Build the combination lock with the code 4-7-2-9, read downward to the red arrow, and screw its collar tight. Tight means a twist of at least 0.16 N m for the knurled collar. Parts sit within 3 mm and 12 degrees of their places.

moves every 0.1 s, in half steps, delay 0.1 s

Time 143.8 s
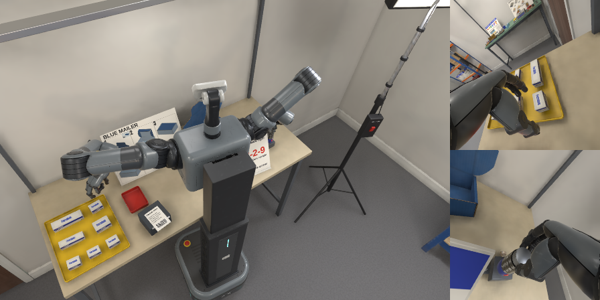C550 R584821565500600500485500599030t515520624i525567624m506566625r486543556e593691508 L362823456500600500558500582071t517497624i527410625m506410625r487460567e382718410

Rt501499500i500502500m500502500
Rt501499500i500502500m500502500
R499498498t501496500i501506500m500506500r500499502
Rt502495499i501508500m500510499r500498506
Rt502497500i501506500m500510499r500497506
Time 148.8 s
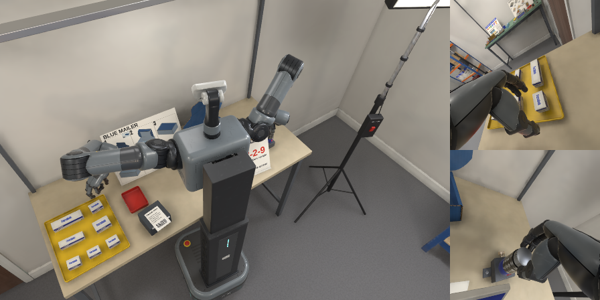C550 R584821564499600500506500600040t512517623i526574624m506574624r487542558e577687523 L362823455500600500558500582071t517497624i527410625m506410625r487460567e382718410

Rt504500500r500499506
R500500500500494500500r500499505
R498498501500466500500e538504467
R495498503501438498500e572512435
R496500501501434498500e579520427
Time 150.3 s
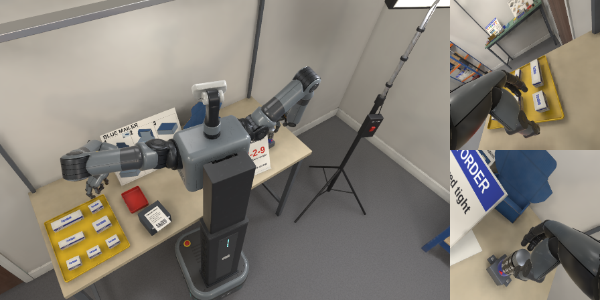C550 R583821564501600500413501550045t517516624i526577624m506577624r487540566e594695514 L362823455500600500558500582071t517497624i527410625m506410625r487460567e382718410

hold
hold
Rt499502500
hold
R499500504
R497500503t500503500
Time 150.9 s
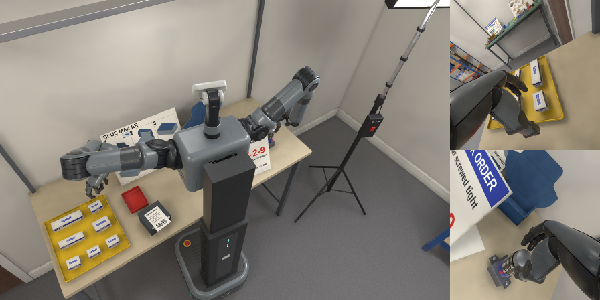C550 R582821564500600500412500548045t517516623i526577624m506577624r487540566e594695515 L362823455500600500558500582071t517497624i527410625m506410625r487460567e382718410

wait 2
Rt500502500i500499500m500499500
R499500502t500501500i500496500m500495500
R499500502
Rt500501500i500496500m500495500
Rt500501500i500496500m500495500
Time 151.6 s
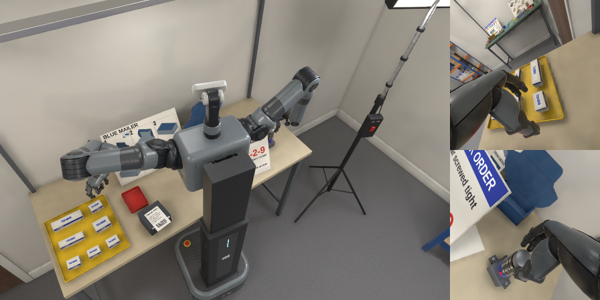C550 R582821564500600500412500548042t517515623i526574624m506573624r487540566e594695515 L362823455500600500558500582071t517497624i527410625m506410625r487460567e382718410

Ri500496500m500495500
Ri500496500m500495500
Ri500496500m500495500
Ri500496500m500495500
Ri500496500m500495500
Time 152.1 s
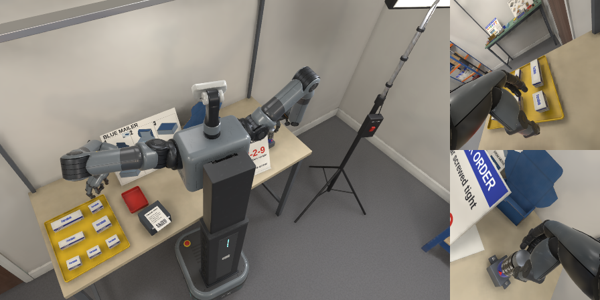C550 R582821564500600500412500548036t517514624i525568624m506566625r487540566e594695515 L362823455500600500558500582071t517497624i527410625m506410625r487460567e382718410

Ri500496500m500501500
R500500500500512500500i500496500
R501500502500530500500i500496500
R501500502500540500500t500511499i500497499m500495498
R500500500500542500500t501523496i499492497m500489496r500500498
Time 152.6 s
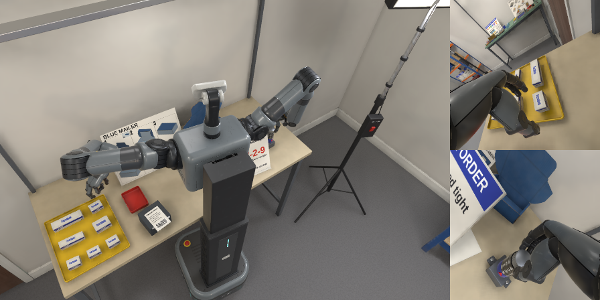C550 R582821565500600500422500563034t516514624i525563625m506566624r487540566e595694512 L362823455500600500558500582071t517497624i527410625m506410625r487460567e382718410

R499500498500530500500t504534492i499487495m500484494r500500497
Rt506534491i499485495m500485494
Rt508535490i499484494m500483493r500500497
Rr500500497
R498498501500502500500t510534490
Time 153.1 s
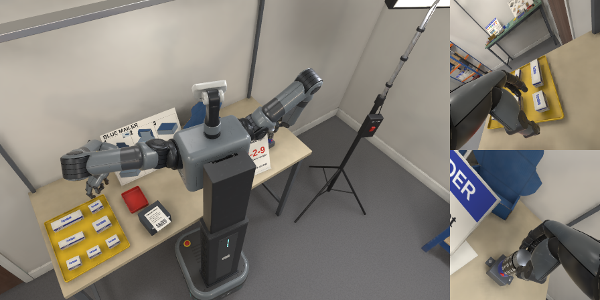C550 R582821565500600500431500572030t513517623i525563624m506564624r487540562e596694509 L362823456500600500558500582071t517497624i527410625m506410625r487460567e382718410

R499498502502516501500r500500497
R501498502502532501500
R501498502500540500500
R501498502500538500500t512535491i499485495r500501498e501496482
R503498503500534500500
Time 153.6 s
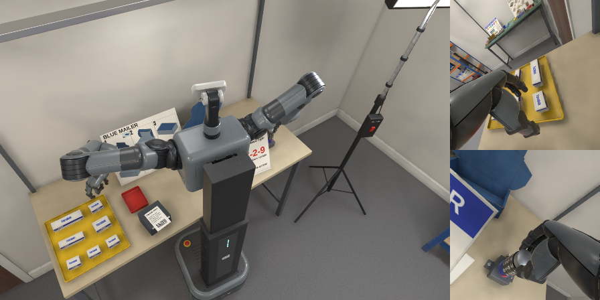C550 R582821564500600500450500587028t514518623i525560624m506564624r487540559e597694505 L362824455500600501558500582071t517497624i527410625m506410625r487460567e382718410

R505496504501522498500
Ri499489496m500482492r500501499
hold
hold
Rt505519496i499494498m500490496
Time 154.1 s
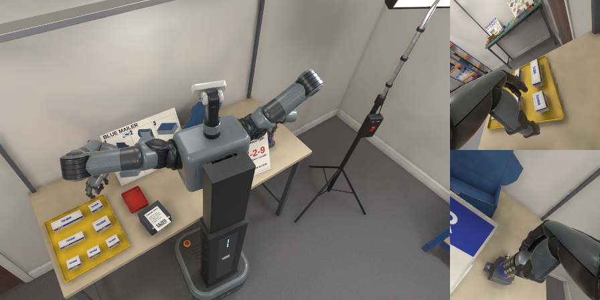C550 R581821564500600501457500590027t515518623i525559624m506564625r487542557e596692506 L362823455500600500558500582071t517497624i527410625m506410625r487460567e382718410

Rt500502500i500499500m500499500
Rt500499500i500501500m500501500
Rt500499500i500501500m500501500
Rt501499500i500502500m500501500
R506498502500502500500t500498500i500502500m500502500
Rt501495500i501512500m500509500r500499503
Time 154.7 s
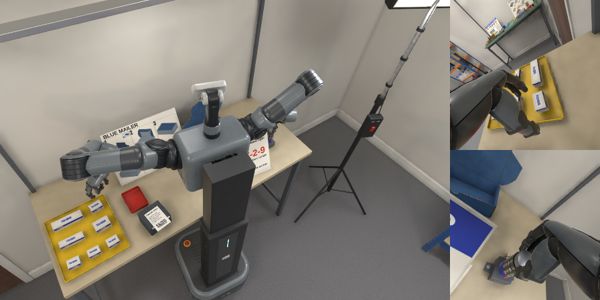C550 R582821565500600500458500591033t515515624i525563624m506567625r487542557e595692506 L362823455500600500558500582071t517497624i527410625m506410625r487460567e382718410

Ri502516499m500511499r500499505
Rt501500500i501515500m500508500r500499505
Rt501504500i501506500m500503500r500499506
R500500500500494500500t501505500i500500501r500499505
R502500501500484500500r500500504
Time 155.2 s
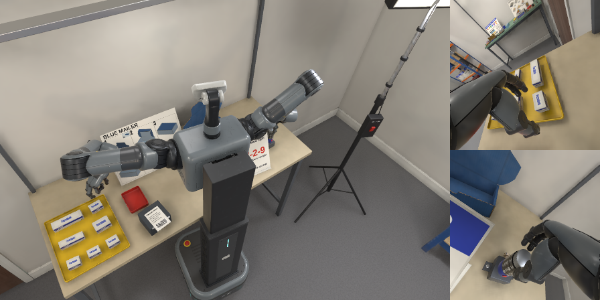C550 R582821565500600500458500591048t516514624i526579624m506577625r487540564e596692505 L362823455500600500558500582071t517497624i527410625m506410625r487460567e382718410

R501500502500474500500
R500500500500470500500t500502500e506508502
R498500499500470500500
R496502499500470500500
R496500501500470500500
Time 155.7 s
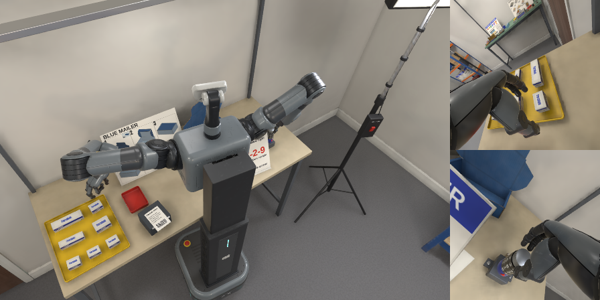C550 R583821565501600500438500578045t517516624i526577625m506577625r487540567e597694506 L362823455500600501558500582071t517497624i527410625m506410625r487460567e382718410

R498500501500452500500
R498500499500426500500t499503500
R500502500498406501500
R500502500498398501500t498504499
R500502500498420499500t498505499
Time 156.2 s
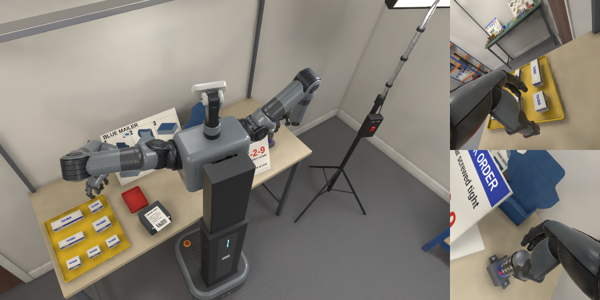C550 R582821564501600500404500528046t518515624i526577625m506577625r487540567e596699517 L362823455500600501558500582071t517497624i527410625m506410625r487460567e382718410

R500500500498460499500
hold
hold
hold
Rt500501500i499495500m500495500
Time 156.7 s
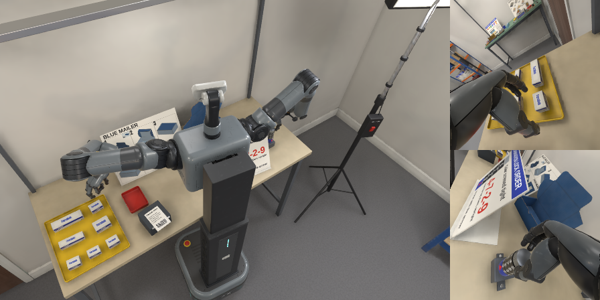C550 R583821563501600499400501501045t516516623i526577625m506577625r487540567e597701519 L362823455500600501558500582071t517497624i527410625m506410625r487460567e382718410

hold
Rt501500500i499494500m500494500
R497498503502500501500t500501500i499494500m500494500
R498498501t500501500i499494500m500494500
Rt499501500i499494500m500494500
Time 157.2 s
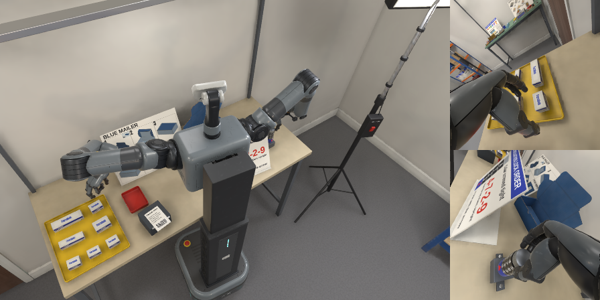C550 R582821564500600500400500501039t518514624i526569625m506569625r487540567e597701519 L362823455500600501558500582071t517497624i527410625m506410625r487460567e382718410

Ri499494500m500494500
Ri499494500m500494500
Ri499494500m500494500
Rt500509499i500496498m500497498
Rt501523496i499492497m500493496r500500497
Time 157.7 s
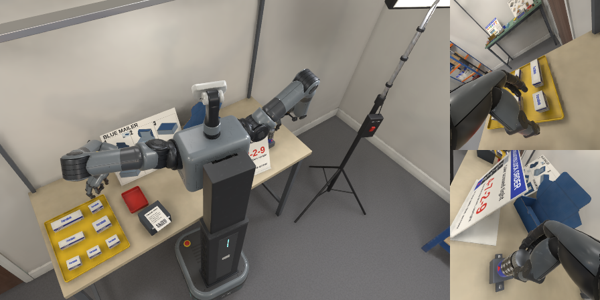C550 R582821564500600500400500501033t517513624i525563626m506562626r487540567e596701519 L362824455500600500558500582071t517497624i527410625m506410625r487460567e382718410

Rt502535491i499487494m500488493
R499498502500510500500t502536490i499484494m500486493r500500497
R498498501500526500500t502536490i499482494m500484493r500500497
R497498503500538500500r500500497
R499498504502542501500r500500497
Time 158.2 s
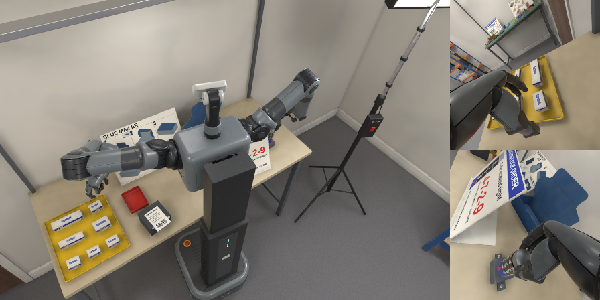C550 R582821564500600500401500514029t515516623i525562625m506563625r487541562e596699517 L362823455500600500558500582071t517497624i527410625m506410625r487460567e382718410

R501498504502534501500t508536490i499484494r500500497
hold
Rt513536490i499486494m500482492r500501497
hold
hold
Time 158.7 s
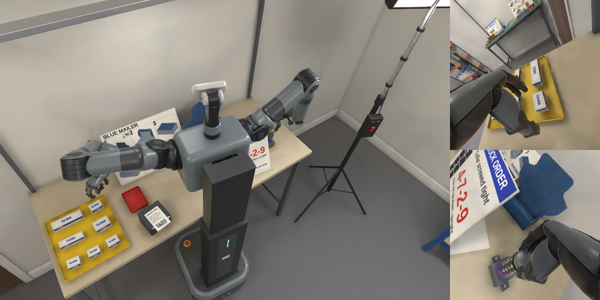C550 R582821563499600500405499531029t512516623i525560624m506563625r487541558e596698516 L362823455500600501558500582071t517497624i527410625m506410625r487460567e382718410

R502498507501522498500t512536490r500501499
R502498507501540498500
R502496509501548498500
R504496509501544498500
R506496510501530498500t514536489i499490496m500481491
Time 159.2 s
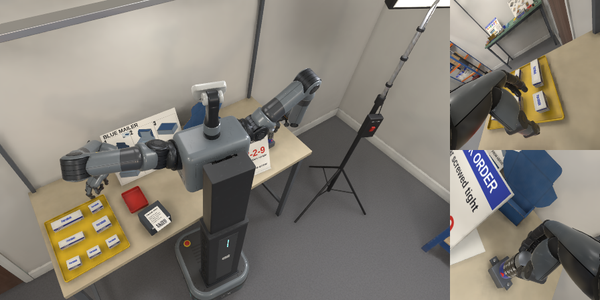C550 R581821563499600500417499556028t510517623i524557623m506564625r487542557e596695512 L362824455500600501558500582071t517497624i527410625m506410625r487460567e382718410

hold
Rt518536490m500481492
hold
Rt513527495i499493498m500485494
Rt504510499i500498499m500495498
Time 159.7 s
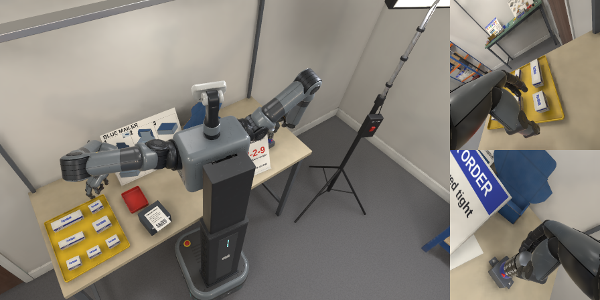C550 R581821563499600500419500559023t521521624i524556623m506564625r487542557e596695511 L362824455500600501558500582071t517497624i527410625m506410625r487460567e382718410

Rt492495500i500501500m500501500
Rt491493500i500502500m500502500
Rt493494499i500503500m500502500
Rt494497499i500502500m500502500
R507500506t496497499i501507500m500506500r500499502
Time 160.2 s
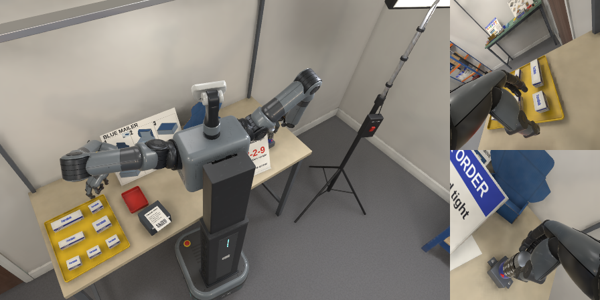C550 R582821564500600500421500561036t513512623i525562624m506567625r487542557e596695511 L362824455500600501558500582071t517497624i527410625m506410625r487460567e382718410

Rt500496499i502516500m500511499r500499505
Rt503495500i502520500m500513499r500498506
Rt504499500r500499506
Rt503502501i501506500r500499505
Rt502504500m500501500
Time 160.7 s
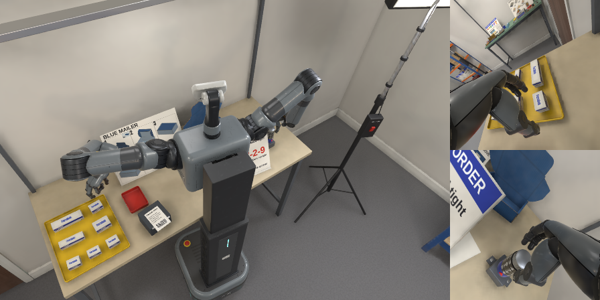C550 R582821564500600500421500561056t515509623i527582624m506581624r487540564e596695511 L362823455500600500558500582071t517497624i527410625m506410625r487460567e382718410

R500496500r500500502
R500472500t501502500
R500446500
R498440499
R497450497
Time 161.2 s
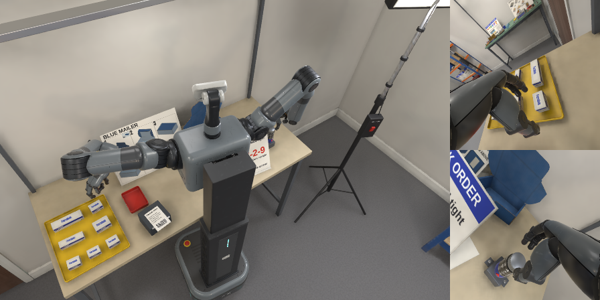C550 R582812565500600500421500561052t516513623i527581624m506581624r487540566e590688508 L362823455500600500558500582071t517497624i527410625m506410625r487460567e382718410

R498472499
hold
hold
hold
hold
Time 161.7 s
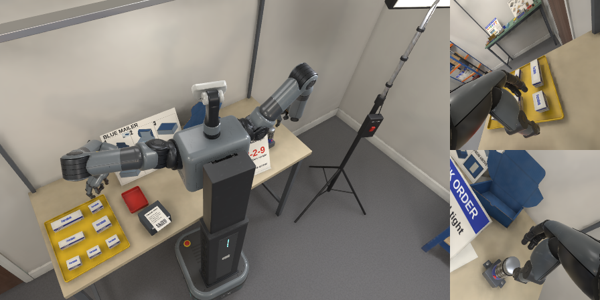C550 R582808565500600500421500561052t517513623i527581624m506581624r487540566e588686507 L362823456500600500558500582071t517497624i527410625m506410625r487460567e382718410

hold
R501498498
hold
R502500499
hold
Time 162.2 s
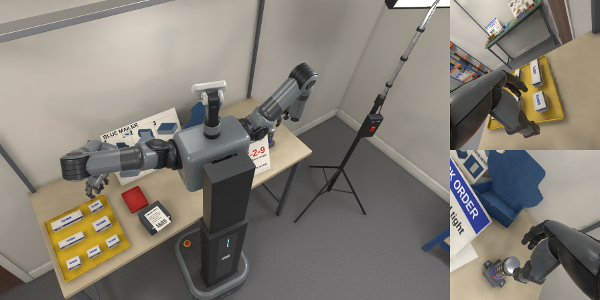C550 R582808564500600500421500561052t517513623i527581624m506581624r487540566e588686507 L362823455500600500558500582071t517497624i527410625m506410625r487460567e382718410

hold
hold
R508492523t500494500i500505500m500506500
R519484551t500489500i501511500m500511500
R527480572t500485500i501513500m500515500
R533480582i501510500
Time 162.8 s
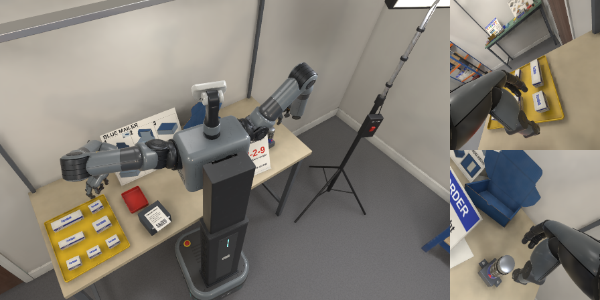C550 R585806571500600500421500561067t516506623i527589624m506589624r487540566e588688511 L362824455500600501558500582071t517497624i527410625m506410625r487460567e382718410

R532480578
R525480565
R519482551
R514486537
R509494521
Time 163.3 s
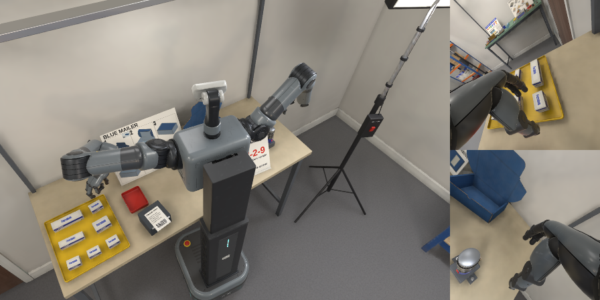C550 R592801589500600500421500561083t516497623i528596624m506597624r487540566e591693517 L362823455500600500558500582071t517497624i527410625m506410625r487460567e382718410

hold
hold
hold
hold
hold
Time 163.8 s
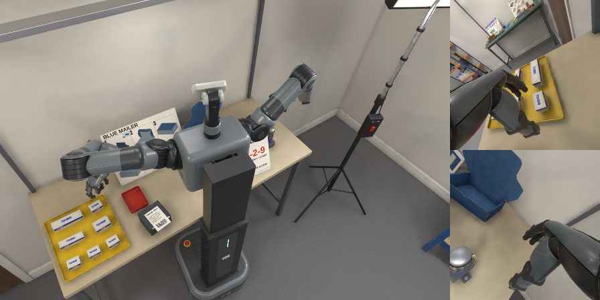C550 R592801591500600500421500561083t516497623i528596624m506597624r487540566e591694517 L362823455500600500558500582071t517497624i527410625m506410625r487460567e382718410

hold
hold
hold
hold
hold
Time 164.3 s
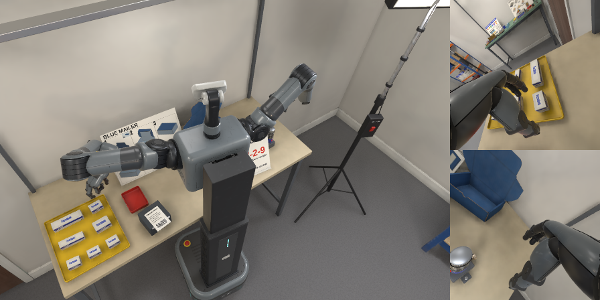C550 R592801591500600500421500561083t516497623i528596624m506597624r487540566e591694517 L362823455500600500558500582071t517497624i527410625m506410625r487460567e382718410

done
